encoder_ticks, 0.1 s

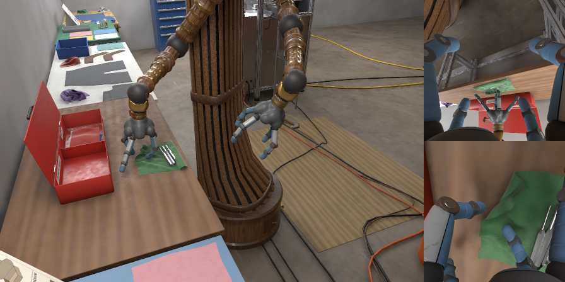R joints 8 -42 69 100 31 -84 -86, -171 -653 876, -13 -3 -99, 97 19 -13, 51, tips 0 -35 179, 143 0 161, 0 35 179, -146 0 158. L joints -53 51 -38 35 60 -81 -139, 272 -496 972, -49 -15 -86, 79 -50 -36, 160, tips 0 89 179, 90 0 179, 0 -90 179, -90 0 179. Torso joints 601. Base. Camera 654 -1505 1599, -42 75 -51, 88 47 -3
2136,1572,2835,3181,2401,1093,1074,51,0,-35,179,143,0,161,0,35,179,-146,0,158,1443,2627,1616,2444,2734,1128,466,160,0,89,179,90,0,179,0,-90,179,-90,0,179,601,0,0,2048

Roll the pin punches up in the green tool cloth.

2140,1573,2832,3175,2394,1097,1080,49,0,-34,179,146,0,157,0,35,179,-146,0,157,1442,2628,1616,2443,2734,1129,465,159,0,90,179,90,0,178,0,-89,178,-90,0,178,601,0,0,2048
